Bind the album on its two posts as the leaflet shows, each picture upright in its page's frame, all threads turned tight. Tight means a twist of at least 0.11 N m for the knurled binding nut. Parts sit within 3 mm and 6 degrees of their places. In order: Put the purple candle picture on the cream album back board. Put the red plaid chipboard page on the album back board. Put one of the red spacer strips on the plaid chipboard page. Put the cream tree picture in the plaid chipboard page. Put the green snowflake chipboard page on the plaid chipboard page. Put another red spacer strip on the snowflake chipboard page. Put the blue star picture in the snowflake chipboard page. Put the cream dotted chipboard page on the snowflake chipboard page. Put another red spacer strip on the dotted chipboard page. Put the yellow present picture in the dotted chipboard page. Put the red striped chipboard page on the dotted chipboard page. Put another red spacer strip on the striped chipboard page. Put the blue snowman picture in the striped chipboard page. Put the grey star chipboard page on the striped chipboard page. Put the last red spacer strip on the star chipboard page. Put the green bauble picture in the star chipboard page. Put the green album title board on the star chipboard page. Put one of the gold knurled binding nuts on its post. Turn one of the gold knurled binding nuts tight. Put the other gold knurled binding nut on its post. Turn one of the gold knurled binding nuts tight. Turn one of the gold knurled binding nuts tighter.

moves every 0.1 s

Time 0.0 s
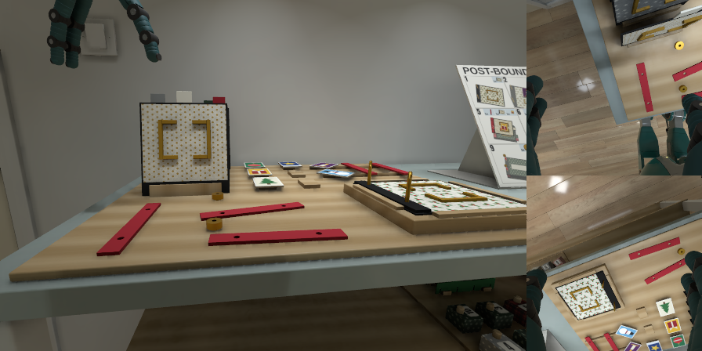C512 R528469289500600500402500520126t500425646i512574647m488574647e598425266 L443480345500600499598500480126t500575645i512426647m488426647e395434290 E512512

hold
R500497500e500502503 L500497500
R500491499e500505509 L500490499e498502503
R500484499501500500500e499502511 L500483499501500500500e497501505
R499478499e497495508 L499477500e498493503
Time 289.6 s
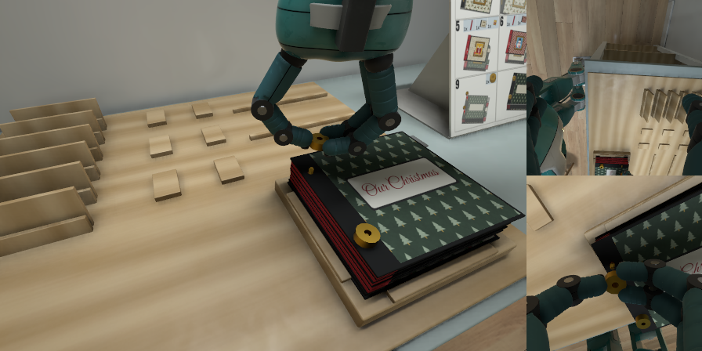C542 R514536301500600500600500496008t500485629i512510631m488510631e588467311 L405473238500600500461500592126t500575645i512426647m488426647e381434170 E478542

hold
R499503500
R499505500500501500500
R499506499
R499505499
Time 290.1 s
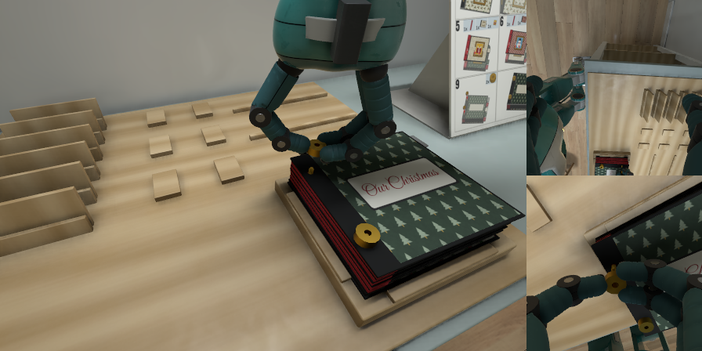C542 R514538300500600500600500495008t500485629i512510631m488510631e587468311 L405473238500600500461500592126t500575645i512426647m488426647e381434170 E478542

R499505499
R499506500501501499500
R499506500
R499505500
R500505500
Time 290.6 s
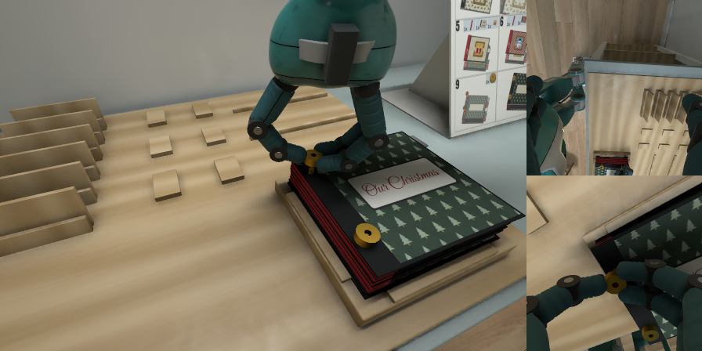C542 R513541300501600501600499494008t500485629i512510631m488510631e586470311 L405473238500600500461500592126t500575645i512426647m488426647e381434170 E478542

R500506500
R500505500
R500504500
R500503500
R500503500t500505498m500494497
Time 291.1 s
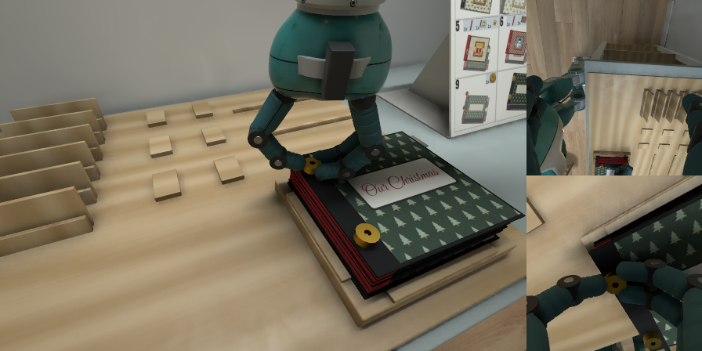C542 R513544300501600501600499494008t500486629i512510631m488510631e586471311 L405473238500600500461500592126t500575645i512426647m488426647e381434170 E478542

R500503500
R500503500
R500500500
hold
hold
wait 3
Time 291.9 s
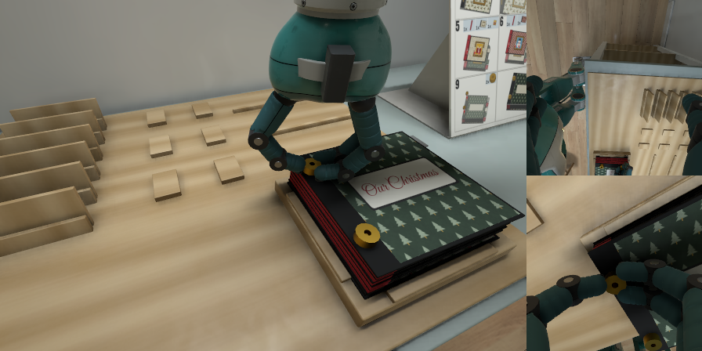C542 R514544300501600501600499494008t500485629i512510630m488510630e586472311 L405473238500600500461500592126t500575645i512426647m488426647e381434170 E478542

R500500500500507501500
R500500500499516501500t500507497i500494497m500494497
R500500500499525501500
R500500500500534500500t500507496
R501500500500544500500
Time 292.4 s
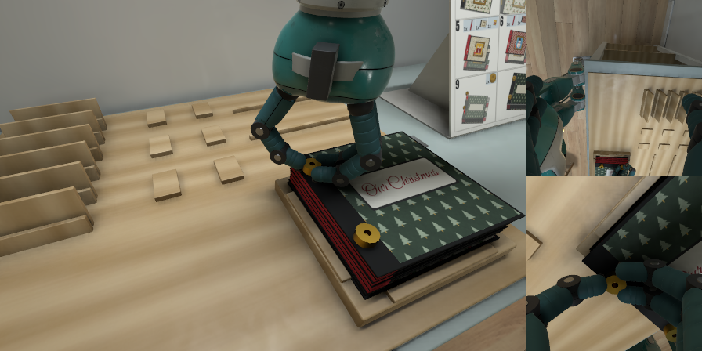C542 R514544300500600500591500459007t500485629i512509630m488510630e587473311 L405473238500600500461500592126t500575645i512426647m488426647e381434170 E478542

R501500500500551500500
R501500500500554500500
R501500500500555500500
R501500500500555500500
R501501500500555500500
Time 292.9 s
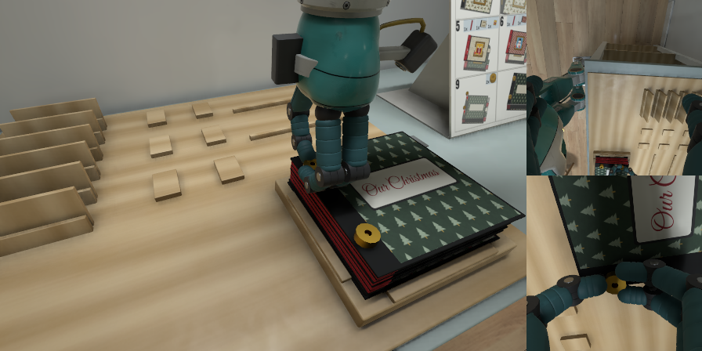C542 R514544300500600500516500401007t500485629i512509630m488510630e588477310 L405473238500600500461500592126t500575645i512426647m488426647e381434170 E478542

R501500499500556501500e502505499
R501500499500556501500
R500500499499555500500
R500500499499555500500
R500501499500555500500
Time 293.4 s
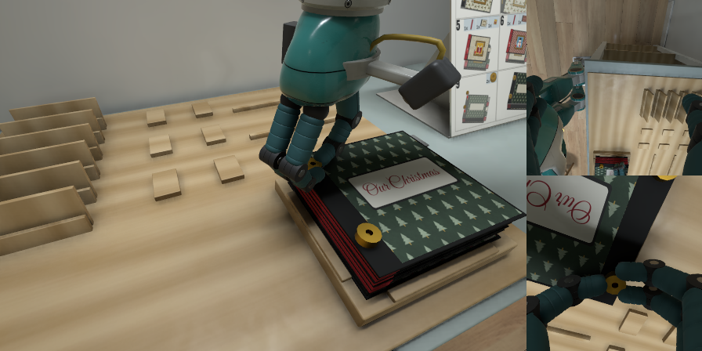C542 R514544300500600500423500437007t500486629i512509630m488510630e588481309 L405473238500600500461500592126t500575645i512426647m488426647e381434170 E478542

R500501499500555500500
R500500499500555500500
R500500499500555501500e501506497
R500500499500555501500
R500501499500555500500
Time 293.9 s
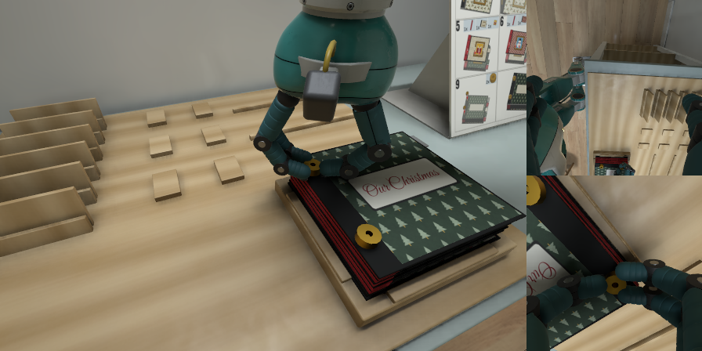C542 R514544300499600500406499534007t500486629i512509630m488510630e589485307 L405473238500600500461500592126t500575645i512426647m488426647e381434170 E478542

R499501500499555500500
R499500500500556500500
R499500500500556500500
R499501500500555500500
R499500500500555500500
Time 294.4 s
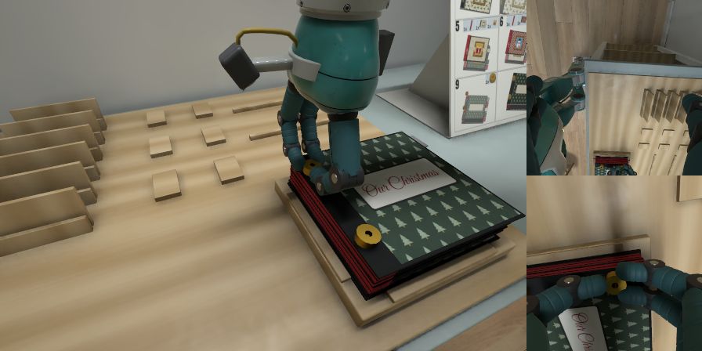C542 R514544300500600500481500598007t500486629i512509630m488510630e588492306 L405473238500600500461500592126t500575645i512426647m488426647e381434170 E478542

R499500500500555500500e499509497
R499501501500555500500
R500501501500555500500
R500500500500555500500
R500501501500552500500
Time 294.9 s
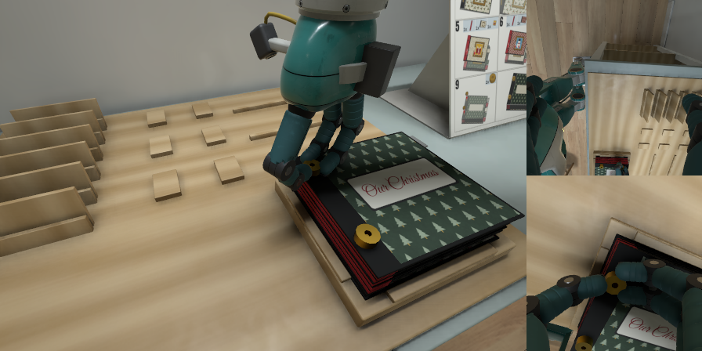C542 R513544300500600500575500566007t500486629i512509630m488510630e587498303 L405473238500600500461500592126t500575645i512426647m488426647e381434170 E478542

R500501501500532500500
R500500500500512500500
hold
hold
R500500500500498500500t500505497i500496498m500495498
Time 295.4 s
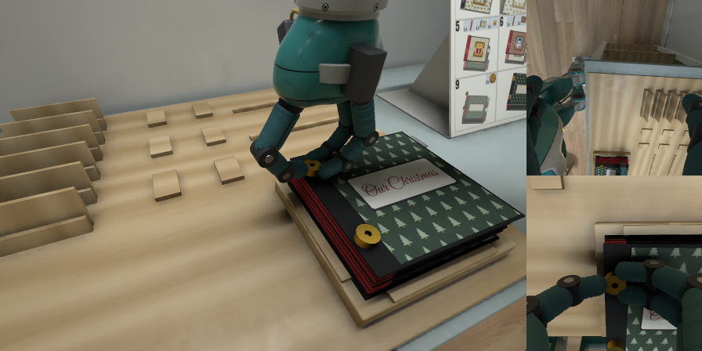C542 R513544300500600500591500542007t500486629i512509630m488510630e587500302 L405473238500600500461500592126t500575645i512426647m488426647e381434170 E478542

R500499500501497500500t500502499i500498499m500498499
R500499500501496500500t500499500i500501500m500501500
R500499500500493500500t500498500i500502500m500502500
R500500500500486500500t500497500i500503500m500503500
R500500500500477500500t500496500i500504500m500504500
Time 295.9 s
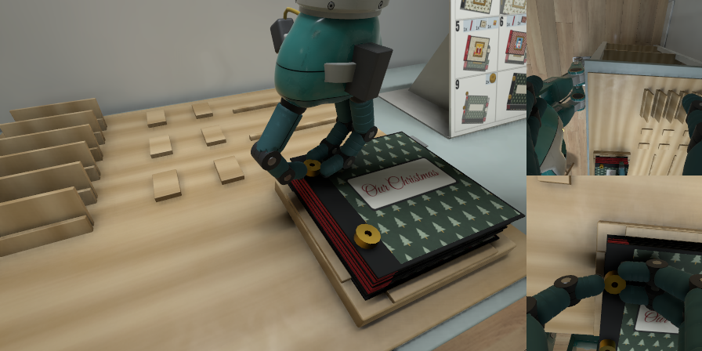C542 R513544300500600500585500553012t500483630i512512631m488512631e587499303 L405473238500600500461500592126t500575645i512426647m488426647e381434170 E478542

R500500500500462500500i500506500m500506500
R500500500500450500500t500499500m500506500
R500500499500445500500t500501500m500503500e502484507
R500500499500443500500i500501500
R501500500500443499500
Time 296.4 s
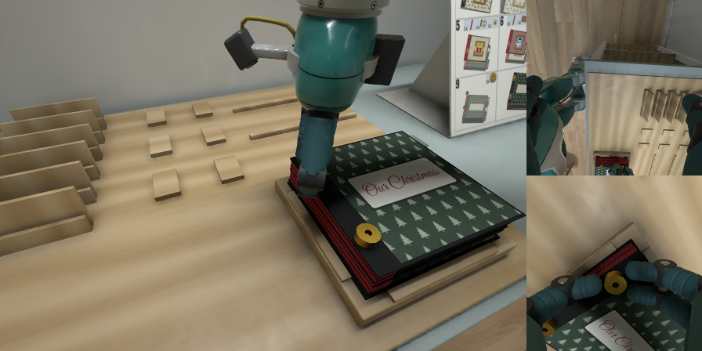C542 R513544300500600500511500599020t500481629i512517631m488518631e588493306 L405473238500600500461500592126t500575645i512426647m488426647e381434170 E478542

R500499500500443500500
R501500500500443500500
R501500500500444500500
R500500500500444500500
R500500500501443500500
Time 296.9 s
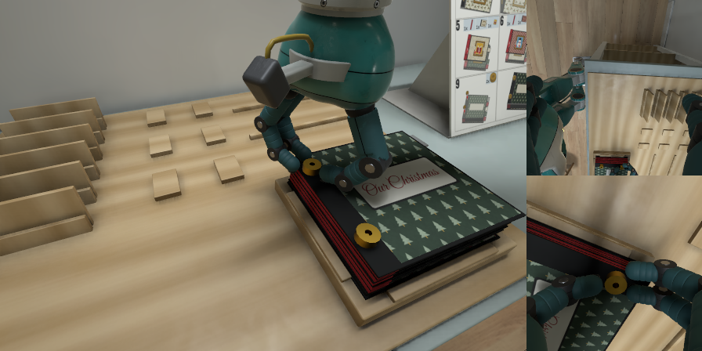C542 R514544300500600500419500558019t500481629i512517631m488518631e588487307 L405473238500600500461500592126t500575645i512426647m488426647e381434170 E478542

R501500500501443500500
R501500500500443499500
R500500501500443499500
R500500501500443500500
R500500501500443500500
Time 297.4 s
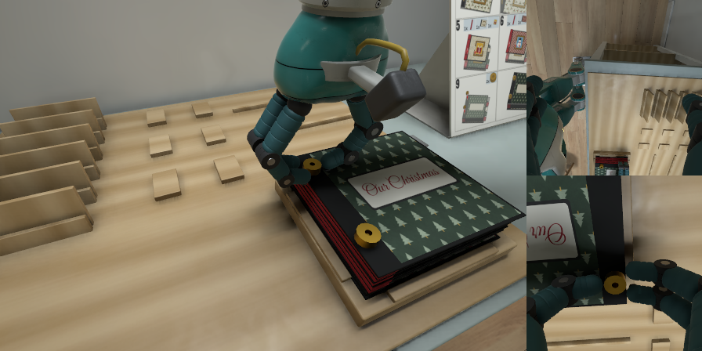C542 R514544300500600500410500456019t500481629i512517631m488518631e589482309 L405473238500600500461500592126t500575645i512426647m488426647e381434170 E478542

R500500500500443500500
R500500500501443500500
R500500500501443500500
R500499501500444499500
R500499501500444499500e497488502
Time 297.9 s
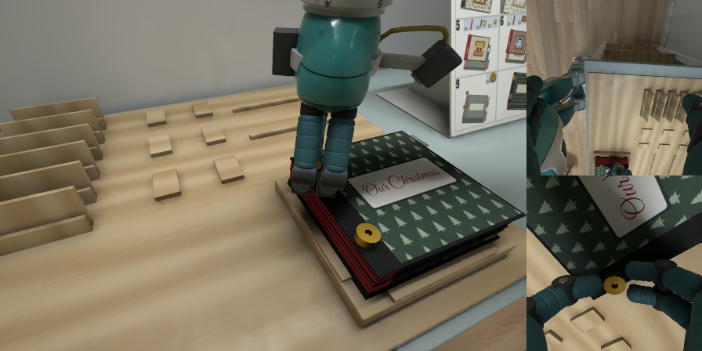C542 R514544300500600500495500400019t500481629i512517631m488518631e588477310 L405473238500600500461500592126t500575645i512426647m488426647e381434170 E478542

R499500500500443500500
R499500500500443500500
R500501500500443500500
R500500501501443500500
R500501500501443500500
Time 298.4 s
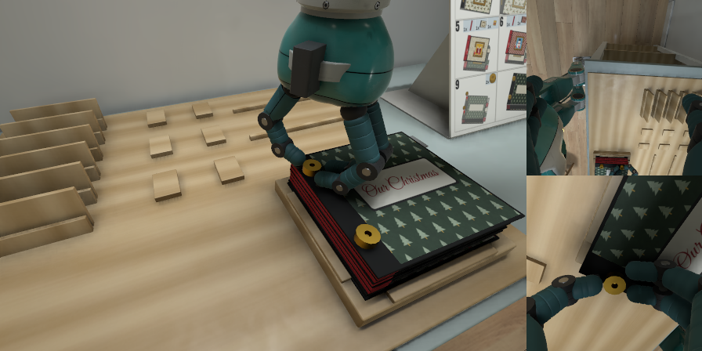C542 R514544300500600500585500447019t500481629i512517631m488518631e587473310 L405473238500600500461500592126t500575645i512426647m488426647e381434170 E478542

R499501500500447500500
R500500500500467500500
R500500500500488500500
hold
hold
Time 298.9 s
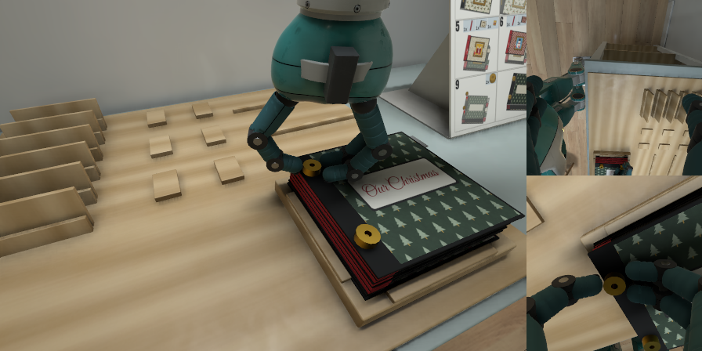C542 R514544300500600500600500496019t500481629i512517631m488518631e587472311 L405473238500600500461500592126t500575645i512426647m488426647e381434170 E478542

R499499499t500504500i500496500m500496500
Rt500505500i500495500m500495500
R499500500500501500500i500495500m500495500
R500500500t500499500i500495500m500495500
R501500500500501500500t500499500i500499500m500499500
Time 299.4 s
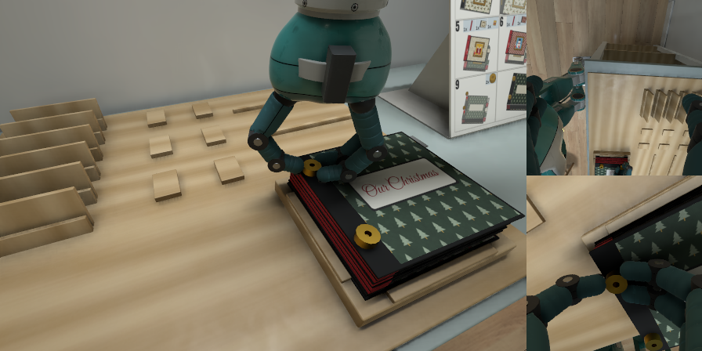C542 R513544300500600500600500495012t500484630i512513631m488513631e586472311 L405473238500600500461500592126t500575645i512426647m488426647e381434170 E478542

R500500500500501500500t500502498i500498498m500498498
R499500500500504500500t500507496i500497497m500497497
R500500500500507500500t500508495i500495497m500495497
R500500500500514500500
R501500500500523500500t500506497i500494497m500495498
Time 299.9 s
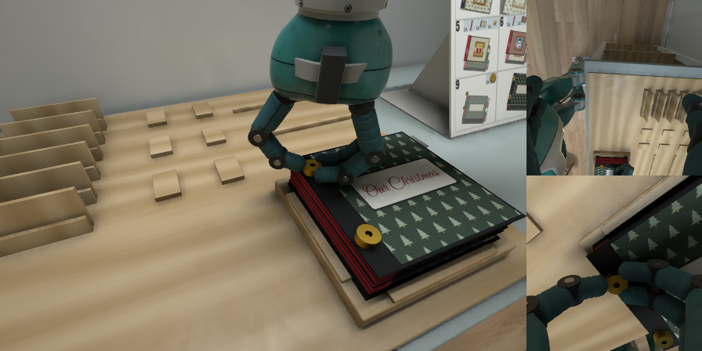C542 R513544300500600500598500478009t500486628i512512630m488512630e587473311 L405473238500600500461500592126t500575645i512426647m488426647e381434170 E478542

R501499500500537500500
R501499500500550500500t500505498i500496498m500496499
R500500500500556500500
R501500500500557500500t500506497i500495498e501504499
R501500499500557500500m500495498
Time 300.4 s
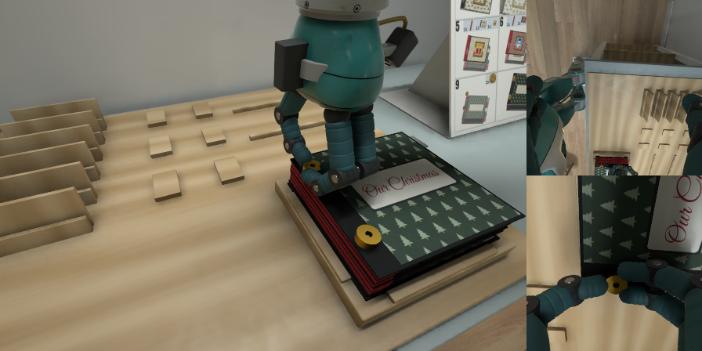C542 R514544300500600500538500408008t500486629i512511630m488511630e587475310 L405473238500600500461500592126t500575645i512426647m488426647e381434170 E478542

R501500499500557501500t500507497i500494498
R500500499500557501500
R500500499499557500500
R500500499499557500500
R500500499500557500500
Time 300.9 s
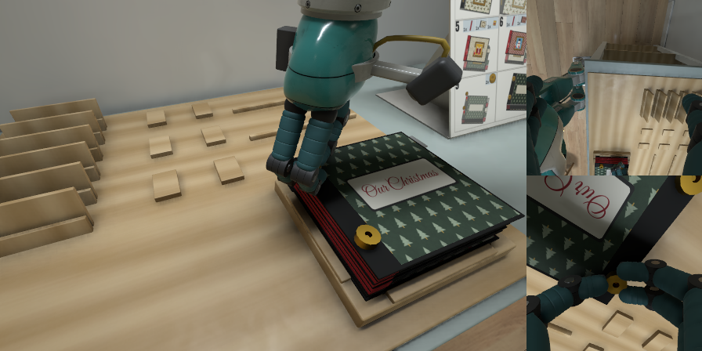C542 R514544300500600500437500422007t500486629i512510630m488511630e588480309 L405473238500600500461500592126t500575645i512426647m488426647e381434170 E478542

R500500499500557500500e500506499
R500500499500557500500
R499500499500557500500
R499500499500557501500
R499500499500557501500
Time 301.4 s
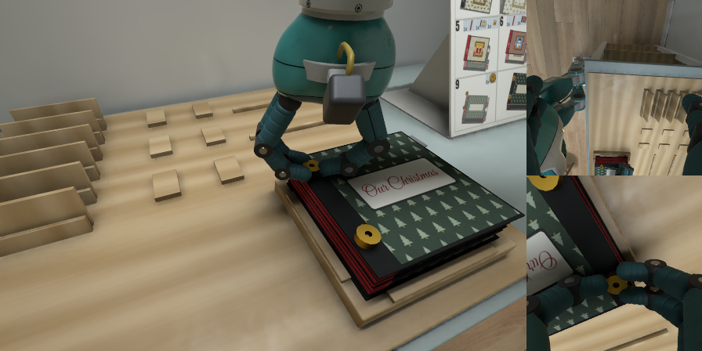C542 R514544300499600500402499517007t500486629i512510630m488511630e589484308 L405473238500600500461500592126t500575645i512426647m488426647e381434170 E478542

R499500499500557500500
R499500500500557500500
R499501500500557500500
R499500500500557500500e499508498
R499500501500557500500
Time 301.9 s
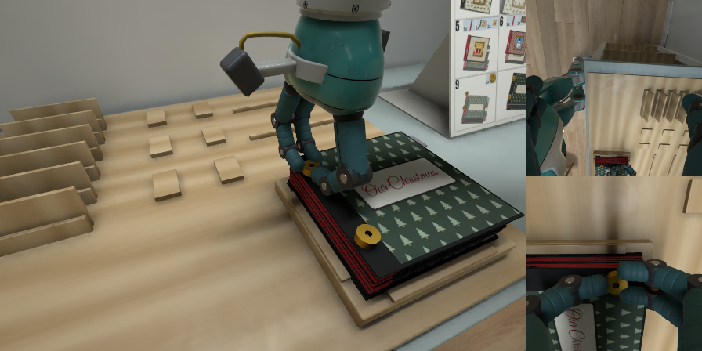C542 R514544300500600500468500595007t500486629i512510630m488511630e588490306 L405473238500600500461500592126t500575645i512426647m488426647e381434170 E478542

R499501501500557500500
R499501501500557500500
R500500501500557500500
R500500501500558500500
R500501501500558500500
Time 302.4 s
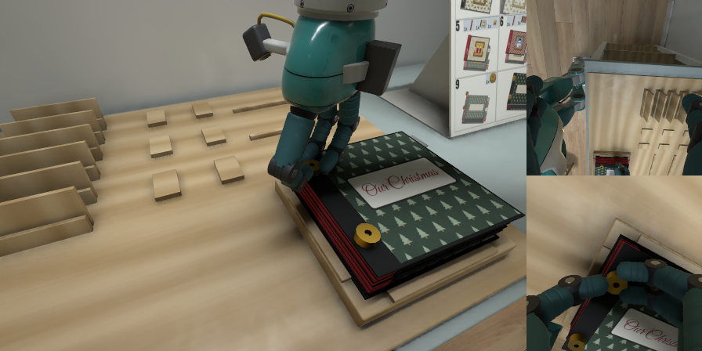C542 R513544300500600500568500573007t500486629i512510630m488511630e587497304 L405473238500600500461500592126t500575645i512426647m488426647e381434170 E478542

R500501500500553501500e499511495
R500500500500533500500
R500500500500512500500
hold
hold
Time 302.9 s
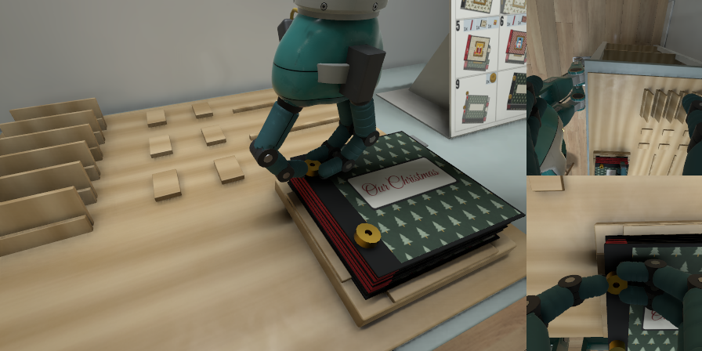C542 R513544300500600500591500540007t500486629i512510630m488511630e587500302 L405473238500600500461500592126t500575645i512426647m488426647e381434170 E478542

R500500500500498500500t500505498i500496498m500496498
R500500500500497500500t500502499i500498499m500498499
R500500500500496500500t500499500i500501500m500501500
R500500500500493500500t500498500i500502500m500502500
R500500499500486500500t500497500i500503500m500503500
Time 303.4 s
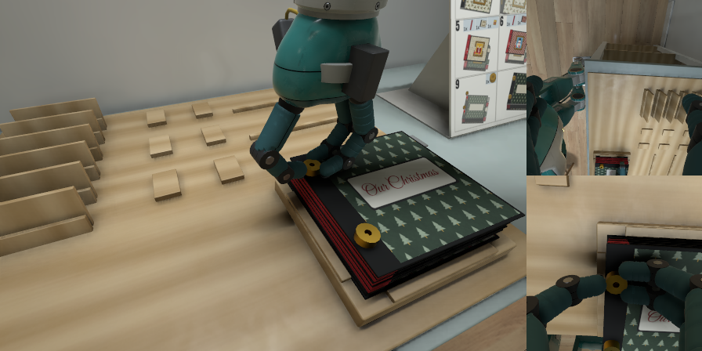C542 R513544300500600500587500549011t500484629i512512631m488513630e587500303 L405473238500600500461500592126t500575645i512426647m488426647e381434170 E478542

R500500499500477500500t500496500i500504500m500504500
R500500500500463500500m500504500
R500500500500450500500t500499500i500503500m500503500
R500500500500444500500
R500500499500443500500
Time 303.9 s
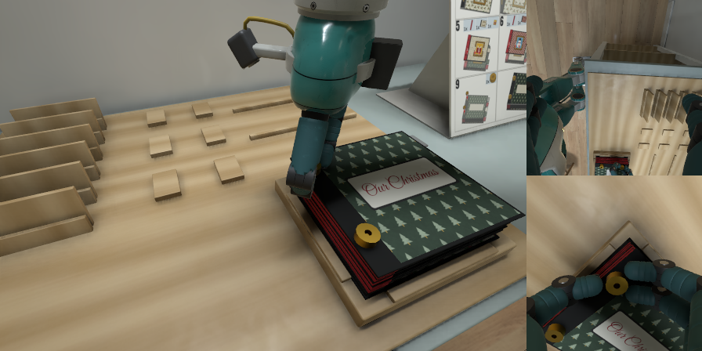C542 R513544300500600500523500597019t500481629i512517631m488517630e588495305 L405473238500600500461500592126t500575645i512426647m488426647e381434170 E478542

R501499500500443500500
R501500500500443500500
R500500500501443500500
R500500500500443500500
R501499500500443499500
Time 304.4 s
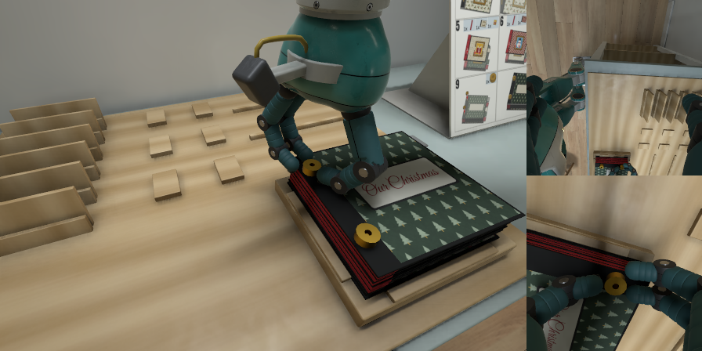C542 R513544300500600500426500567019t500482629i512517631m488517630e588489307 L405473238500600500461500592126t500575645i512426647m488426647e381434170 E478542

R501500500500443500500
R500500500500443500500
R500500500500443500500e500487503
R500500501500443500500
R501500501500443500500
